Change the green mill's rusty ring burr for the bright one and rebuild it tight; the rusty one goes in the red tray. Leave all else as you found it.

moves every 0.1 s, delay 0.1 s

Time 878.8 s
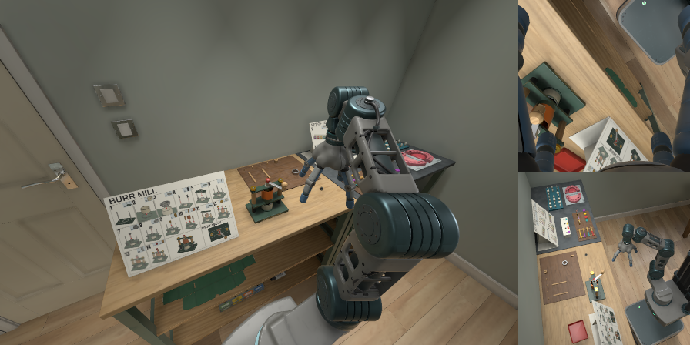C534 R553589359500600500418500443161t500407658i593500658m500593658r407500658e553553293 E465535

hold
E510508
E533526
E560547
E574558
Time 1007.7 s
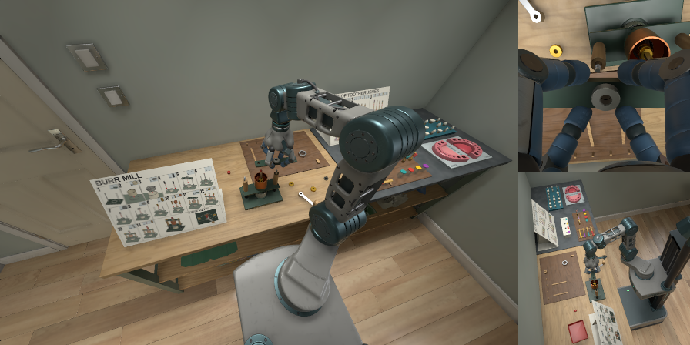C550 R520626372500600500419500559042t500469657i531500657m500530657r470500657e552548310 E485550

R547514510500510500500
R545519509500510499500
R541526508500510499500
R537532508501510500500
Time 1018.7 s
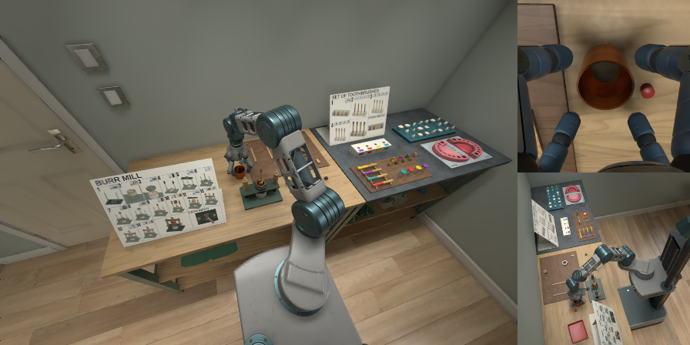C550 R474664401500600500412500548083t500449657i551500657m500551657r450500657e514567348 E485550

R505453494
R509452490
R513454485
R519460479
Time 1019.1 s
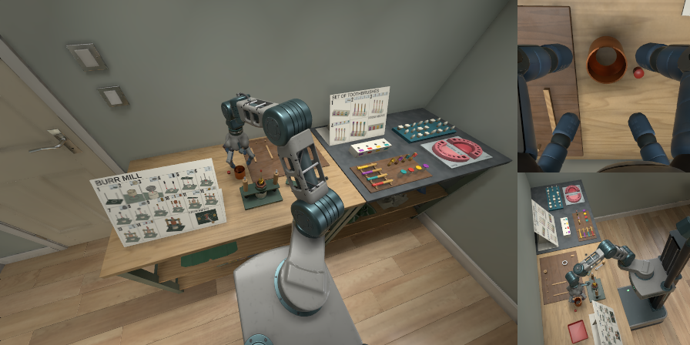C550 R477645398499600501412499548083t500449657i552500658m500551658r449500657e520559340 E485550

R524466473
R528475467
R531483464
R533492462
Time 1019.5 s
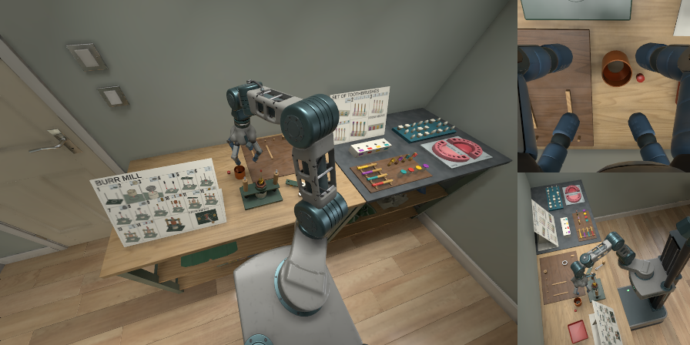C550 R487632385499600501412499548083t500449657i552500658m500551658r449500657e532551327 E485550

R533502463
R528517468
R521530475
R513534485
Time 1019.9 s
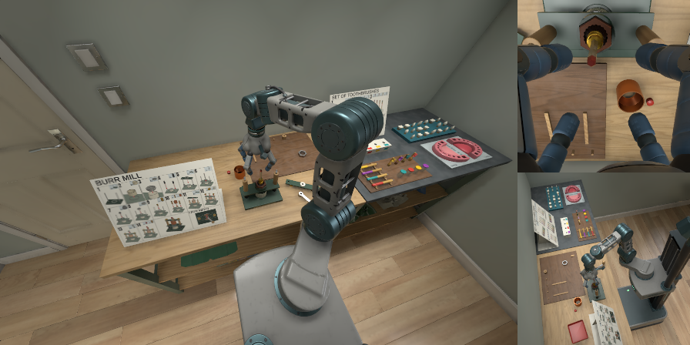C550 R500635371500600501412499548083t500449657i552500658m500551658r449500657e543548317 E485550

R506529493
R502517497
R500506499
hold
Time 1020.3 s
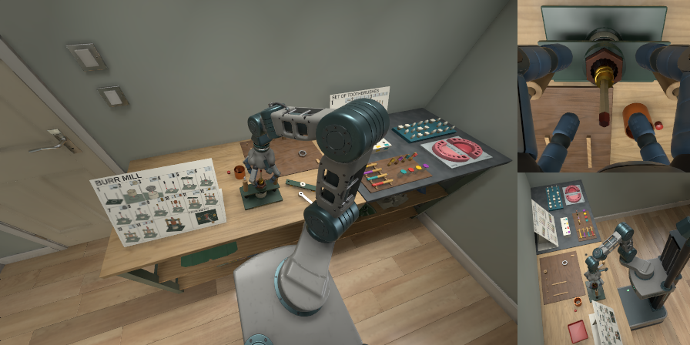C550 R502645368500600500412500548083t500449657i552500658m500551658r449500657e543549317 E485550

hold
R500509501t500506500i494500500m500494500r506500500
R501518501t500512500i488500500m500488500r512500500
R501523500t500508500i492500500m500492500r508500500
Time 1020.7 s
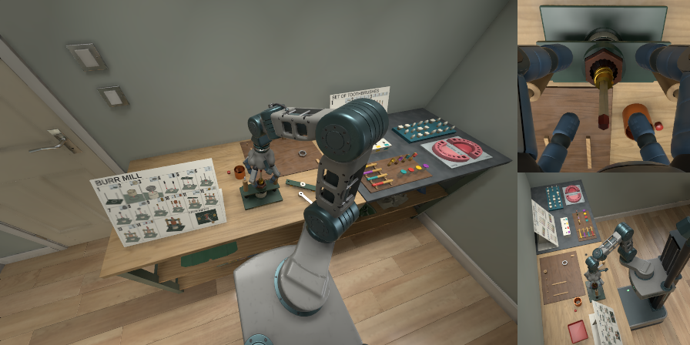C550 R502647369500600500412500548077t500453657i549500658m500548658r452500657e541549319 E485550

R500522500500501500500t500504499i493500498m500493498r507500499
R500519500t500503500i495500500m500496500r504500500
R500515500t500504499i492500498m500493498r507500498
R500508500t500509498i485500496m500486496r514500496
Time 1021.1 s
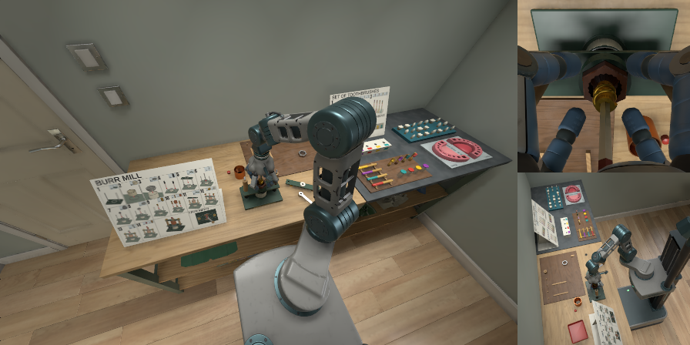C550 R502656368500600500413500549060t500461657i539500657m500539657r461500657e539550322 E485550

Rt500501500i497500500m500497500r503500500
Rt500498502i505500502m500504502r495500502
Rt500496502i508500503m500507503r492500503
Rt500503500i498500501m500498501r502500501
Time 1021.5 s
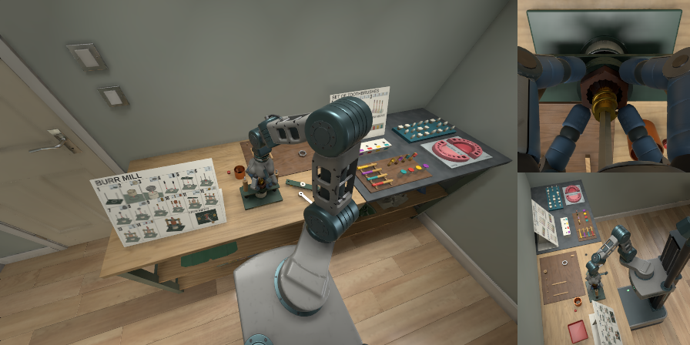C550 R502658368500600500413500549054t500463657i536500657m500536657r464500657e538550323 E485550

Rt500505500r504500500
Rt500505500i494500500m500495500r505500500
Rt500504500i495500500m500495500r505500500
Rt500505500i500500499m500501500
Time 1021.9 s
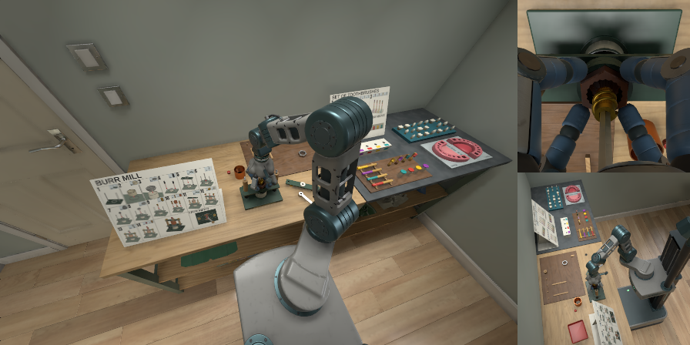C550 R502657369500600500413500549046t500468657i533500658m500533658r468500657e539550323 E485550

Rt500505500m500501500r501500500
Rt500504498i491500497m500491497r507500497
Rt500505497i488500497m500487496r510500496
Rt500506497i487500497m500486496r511500496
Ri488500496m500486495r512500496
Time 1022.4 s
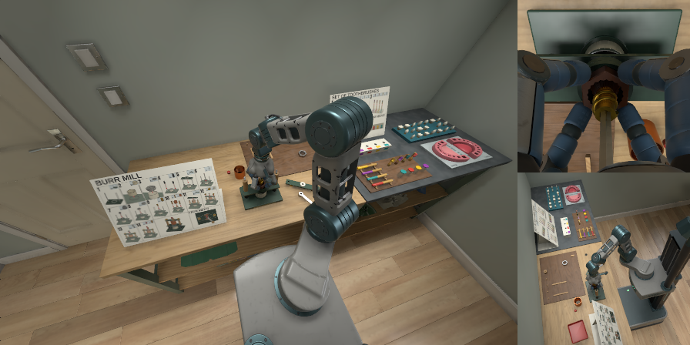C550 R502657369500600500413500549042t500471657i531500657m500531657r470500657e539550323 E485550

Rt500507498i487500496m500486495r513500496
Rt500508497i485500494m500484494r514500495
Ri484500494m500483493r515500494
R500499500t500509497i483500494m500482493r516501494
R500488500t500510496i482500493m500481492r517501493
R500474500i480500492m500480492r518501493
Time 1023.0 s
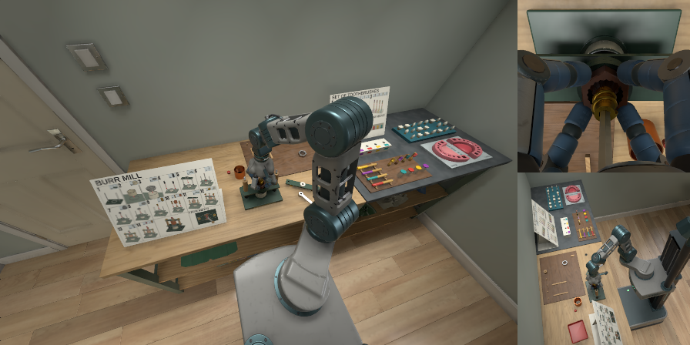C550 R502657368500600500413500549041t500471657i530500657m500531657r470500657e539550322 E485550

R500465500t500511496i479500491m500479491r519501492
R500463500t500512495i478500490m499477490r521501491e513497488
R500463500
R501463500
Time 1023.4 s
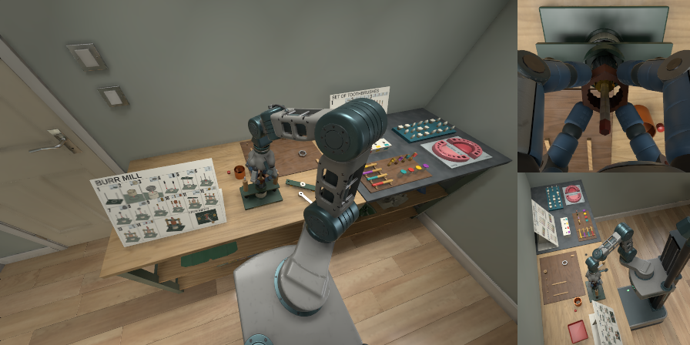C550 R502644368500600500413500549040t500471656i530500657m500531657r471500657e543549317 E485550

R499463501500498500500
R496465504500496500500
R484474514500489500500
R470486526500482500500
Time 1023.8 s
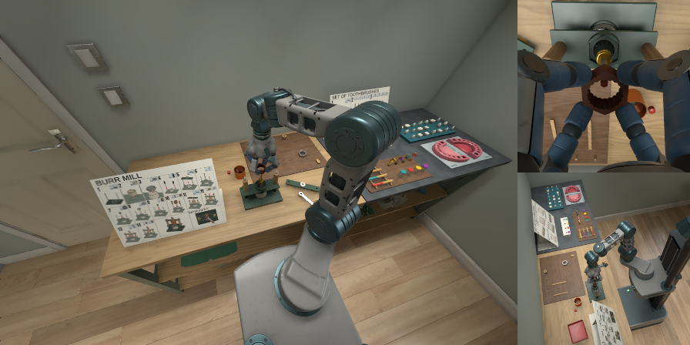C550 R501627370499600500411499545040t500471656i530500657m500531657r471500657e544548315 E485550

R461496535500478499500
R459501537500476499500
R458502537500476500500
R457502536501477501500
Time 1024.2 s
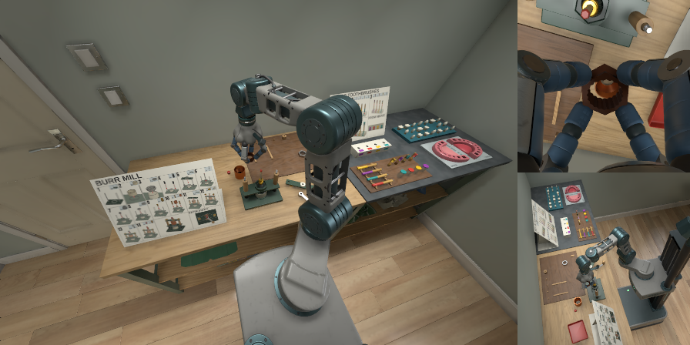C550 R485625384500600499401500514040t500471656i530500657m500531657r471500657e528553330 E485550

R456503534501477501500
R454505531501476500500t500511496i478501490m499477490r521501491
R451509526501476500500i477501490m499477490r521501491
R449512521501477500500i477501490m499478490r520501491
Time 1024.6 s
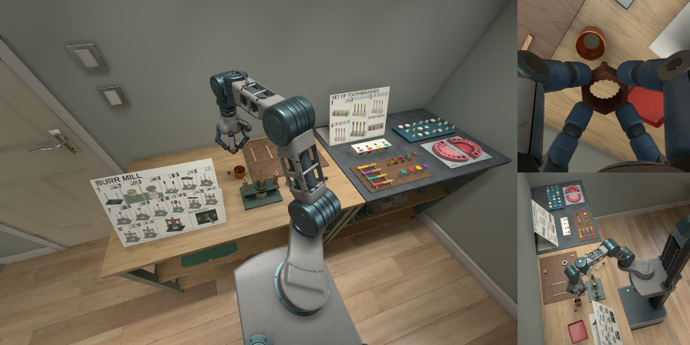C550 R466627397500600499402500479040t500471656i530500657m500531657r471500657e510562344 E485550

R448514513501477501500i477501490m499478490r520501491
R447517507501476501500i477501490m499478490r520501491
R447520500501476501500i477501490m499478490r521502491
R448522494501477501500i477501490m498478490r521502491
